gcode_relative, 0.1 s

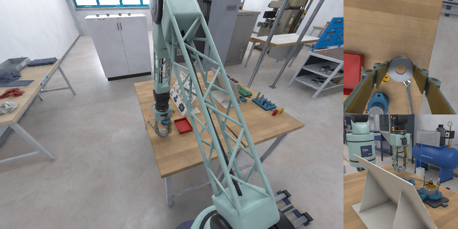R 719 13 77, 0 0 -100, 0 100 0, 74. Camera 59 182 858, 70 -25 -66, -34 -94 0

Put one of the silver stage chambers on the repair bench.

G91 G1 X-2.2 Y0.4 Z-12.9 A0.0 B0.0 C0.0 S64.2
